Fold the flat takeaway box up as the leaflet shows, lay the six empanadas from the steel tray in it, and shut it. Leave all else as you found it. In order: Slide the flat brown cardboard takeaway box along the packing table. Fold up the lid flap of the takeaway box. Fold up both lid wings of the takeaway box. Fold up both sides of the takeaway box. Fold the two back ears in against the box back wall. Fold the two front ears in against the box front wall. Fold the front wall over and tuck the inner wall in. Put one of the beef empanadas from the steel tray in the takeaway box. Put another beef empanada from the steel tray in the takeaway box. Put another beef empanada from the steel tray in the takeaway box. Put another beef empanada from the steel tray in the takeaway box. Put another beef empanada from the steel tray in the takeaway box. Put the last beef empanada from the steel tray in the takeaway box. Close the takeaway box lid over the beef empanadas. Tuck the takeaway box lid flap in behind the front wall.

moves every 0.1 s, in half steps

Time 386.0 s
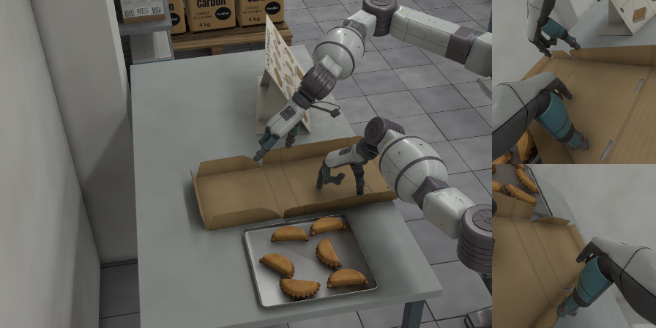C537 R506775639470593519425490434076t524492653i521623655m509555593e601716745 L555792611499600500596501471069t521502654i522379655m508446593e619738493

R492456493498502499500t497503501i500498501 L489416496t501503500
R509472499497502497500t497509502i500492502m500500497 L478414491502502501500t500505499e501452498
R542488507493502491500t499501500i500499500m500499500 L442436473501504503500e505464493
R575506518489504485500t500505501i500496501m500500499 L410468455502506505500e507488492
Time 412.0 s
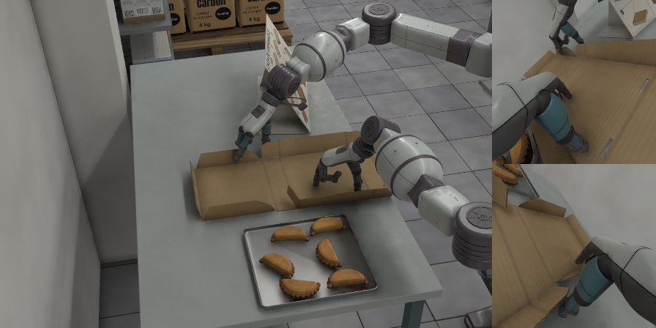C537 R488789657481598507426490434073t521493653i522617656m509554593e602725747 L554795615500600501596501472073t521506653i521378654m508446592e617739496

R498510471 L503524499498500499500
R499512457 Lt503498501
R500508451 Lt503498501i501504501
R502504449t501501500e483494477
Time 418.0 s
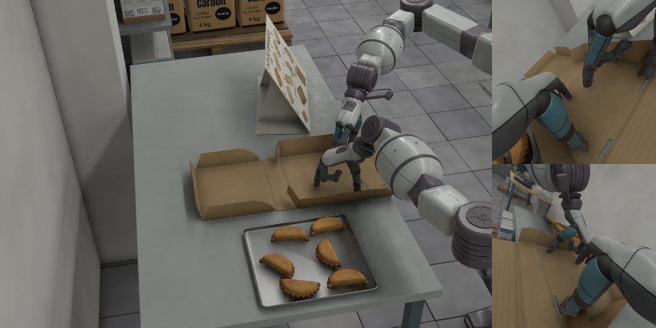C537 R561786646483594471452466419069t522497653i521618655m509554593e641730779 L554795615500600501596500472071t520504654i521380655m509446590e617739497

R457500505 Li501505501m500500496
R475502503 Lt501493501i501507501m500500496
Lt501494501i501506501m500500496
Rt499501500 Lt501495501i501504501
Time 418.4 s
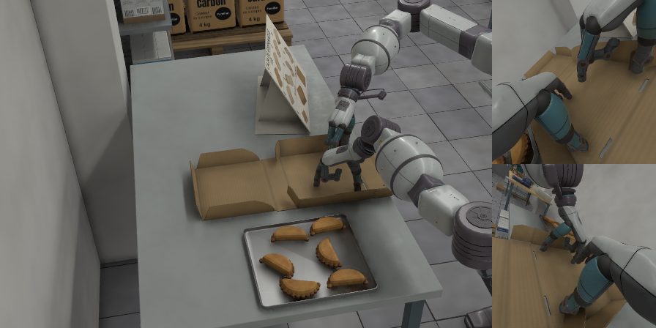C537 R557786646483594471452466419068t522498654i521618655m509554593e639730778 L554795615500600501596501472072t520505653i521380654m509446584e617739497

Lt501497501i501503501
R500490500t499501499 Lt501498501i501502501m500500501
R506464500 Lm500500503
R509444499t499497499i500502499 L501516498m500500504
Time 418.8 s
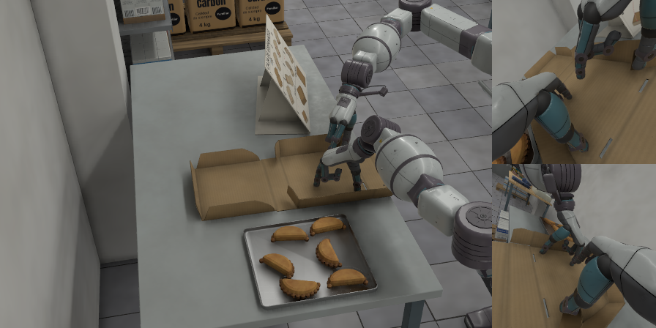C537 R558783646483594471452466419067t522499653i521618655m509554593e640729778 L554795615500600501596501472072t520505653i521380655m509446585e617739497

R509436499t499496500i500502500 L501500498t501496501i501503501
R501450503503504497500t499495500i500502500 L501478498t501490501i501512501m500500501
R490470505507512492500t499497500 L503452499t501482501i501521501m500500498
R476492506514522486500t500499500 L505436498t501475500i502526500m500500496e502460494
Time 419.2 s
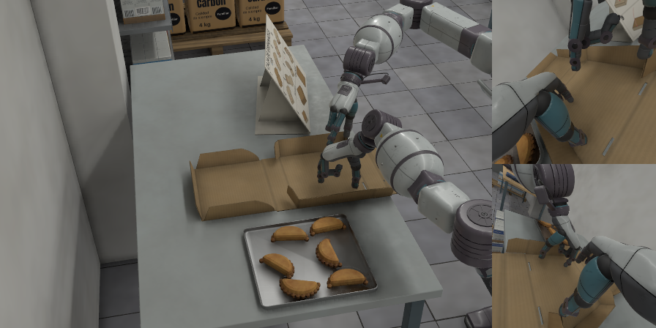C537 R557772647485596475446471421073t521494653i521621655m509554593e640727779 L555788614500600501596500472050t522491655i522396656m509446586e617737496

R466510506522532483500t500501500 L507440494t500508499i500490499m499500506e502460494
R464516505522532483500e447478471 L507456494e505472493
R478514500512520490500e468484482
Li499494499m500499502
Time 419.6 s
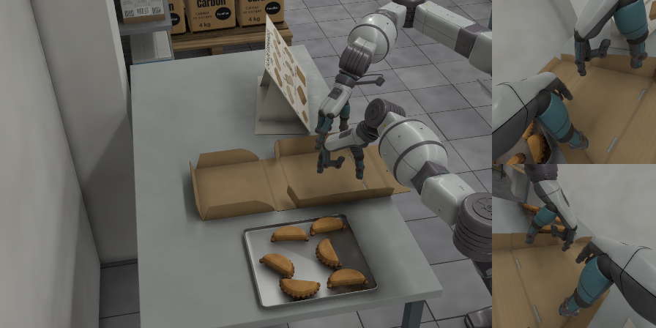C537 R552775648492599487431485430072t521495653i521621655m509554593e632723774 L555781613500600500596500472067t522501654i522383655m508446593e617731495

R501502503 Lt500502499
hold
L500500500
hold
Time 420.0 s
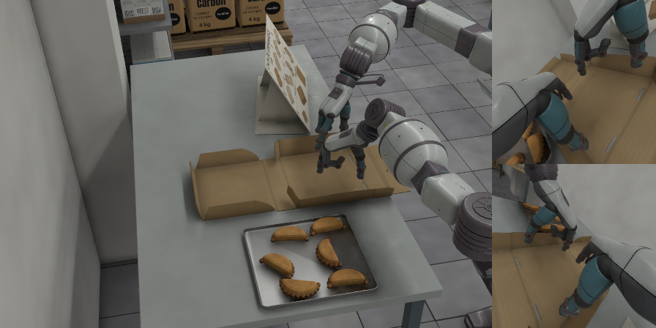C537 R552774649491599488431485430072t521495653i521621655m509554593e632723774 L556781614500600500596500472069t522502653i521382655m508445593e617731495

R491506501506510496500 L503488497
R477516504516524487500 L511470493501502503500
R471528504518528486500 L529462485505510510500
R478536500514520490500 L547470477509522516500
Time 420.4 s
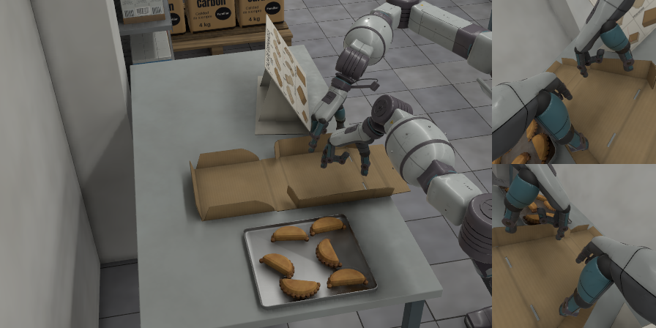C537 R549778650497600496421495438072t521495653i521621655m509554593e626721770 L558776612497600501595503469069t522502653i521382655m508445593e620730492

R491540501508510495500 L565478471513532522500e573514421
R497540501e488506493 L576482469516538525500e596522406
R501542503e495506496 L580488469515538527500
R501542498 L576494469516538525500
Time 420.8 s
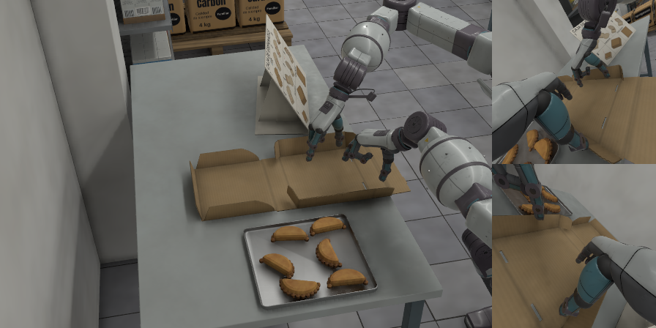C537 R547787650499600499419499442072t521495653i521621655m509554593e623722768 L574771606478596515580526446069t522503653i521382655m508445593e637734475

R502544501 L559518475513530518500
R500538500 L532542484509516510500
R499534502 L515562493e532538484
R497530501 L507564494
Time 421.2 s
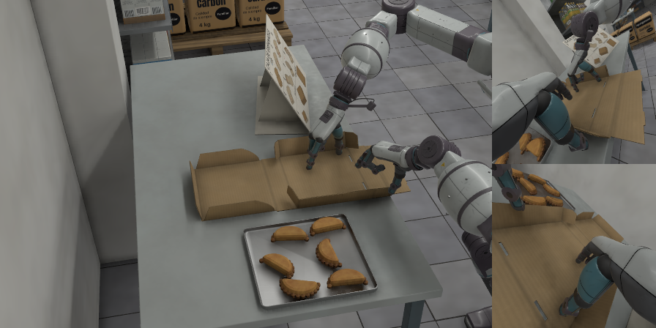C537 R547794650499600499419499442073t521494653i521620655m509554593e622725767 L580780603474594522572534439069t522503653i521382655m508445593e651742466

R500520500 L506548496
R502524501 L503534497
Rt500502501 L498518499
Rt501502501
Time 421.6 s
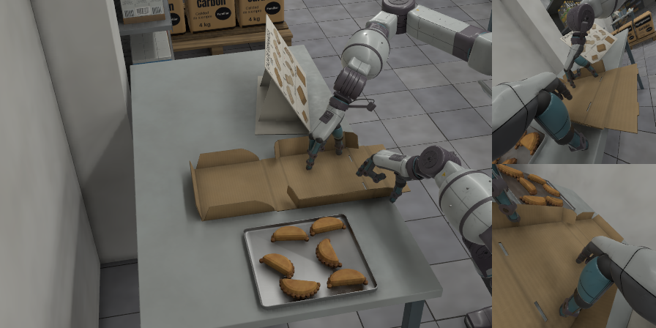C537 R547794650499600500419499442073t520494653i521620655m509554593e622726767 L581786602474594522572534439069t522503653i521382655m508445593e653747465

Ri501501500
hold
Rt502502501
Rt502502500
Ri501500500
Rt501505501i501496501m500500498 L498500499
Rt501509502i501491502m500499496
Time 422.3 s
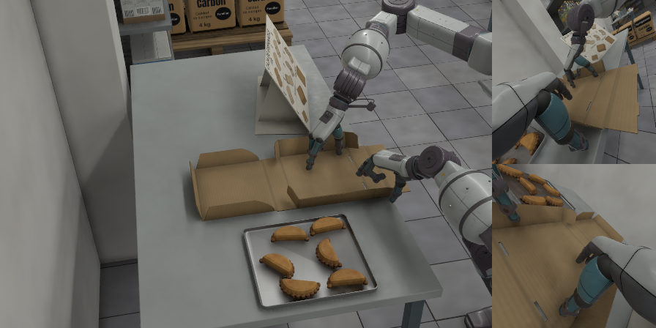C537 R547794650499600500419499442073t521494653i521620655m509554593e622726767 L581786602474594522572534439069t522503653i521382655m508445593e653747465

Rt501508501i501493501
Rt501507501i501494501m500500496
Rt501510501i501492501m500500496
Rt501508501i501494501m500500496 L496502505
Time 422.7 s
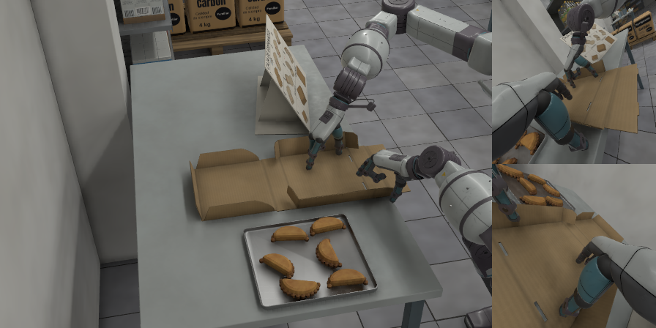C537 R547794650499600500419499442073t521494653i521620655m509554587e622726767 L581786602474594522572534439069t522503653i521382655m508445593e653746465

Rt501506501i501495501m500500496 L494508521
Rt501505501i501496501 L492514538
Rt501504501i501497501m500501499 L492514548e453514533
Ri501498501m500501502 L492506550
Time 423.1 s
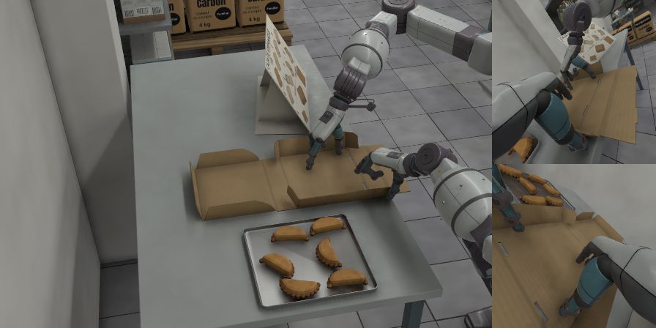C537 R547794650499600500419499442073t520494653i521620655m509554583e622726767 L581787609474594523572534439069t522503653i521382655m508445593e646749470

Rt501503501m500500504 L490502550
Ri501499500m500500504 L484502547
Rm500500503 L475502544
Rt501505501i501497501m500500501 L468500539t500498501
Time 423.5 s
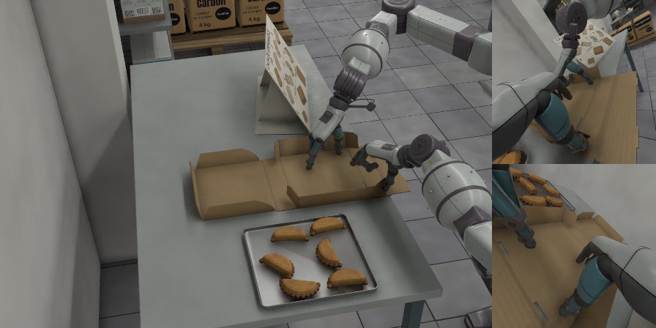C537 R547794650499600500419499442073t520494653i521620654m509554588e622725767 L578787619474594522572534439070t521504653i521382655m508445593e637751478

Ri501497501m500500499 L459500529e465496530
Rt501504501i501498501m500500499 L454500521
Rt501505501i501497501 L449500511
Rt501506501i501496501m500500499 L449500500t500498500
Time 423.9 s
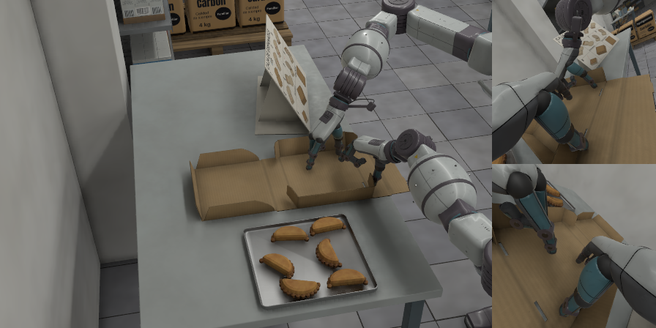C537 R547794650499600500419499442073t520494653i521620655m509554587e622726767 L569787623474594522572534439069t521503654i521382655m508445593e630751483

Rt501507501i501494501m500500497 L451500488t500498500
Rt501509501i501493501m500500496 L456500481t500498500
Rm500500496 L473500487
Rt501508501i501494501m500500496
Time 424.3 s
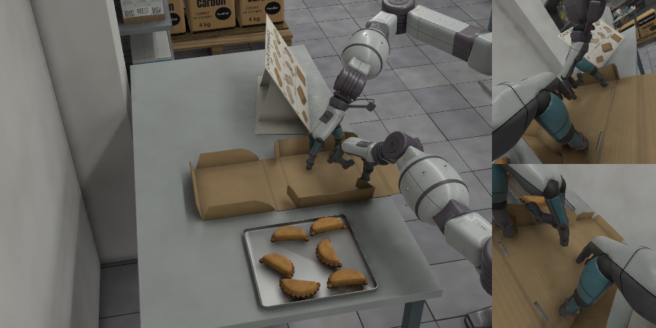C537 R547794650499600500419499442073t520494653i521620655m509555583e622726767 L561787621474594522572534439068t522501654i521382655m508445593e630750483

Rt501506501i501495501m500501498
Rt501505501i501496501m500500501
Rt501504501i501497501m500500503
Rt501503501i501498500m500499504
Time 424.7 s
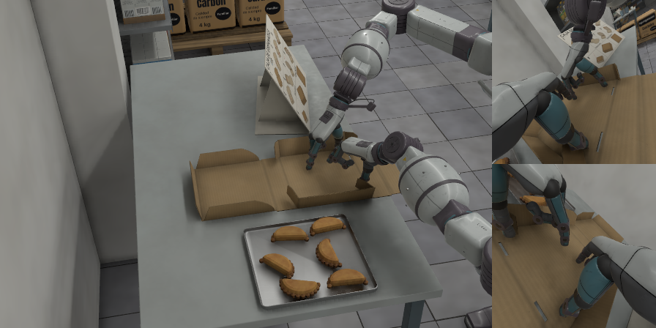C537 R547794650499600500419499442073t520494653i521620655m509555583e622726767 L562786621474594522572534439067t522501654i521382655m508445593e630750483

Ri501499500m500500504 L499488502t499500500e498482499
Rm500500504 L505462504t499501499
R501518503m500500504 L509444505
R501506503t501503501 L511446504498502499500
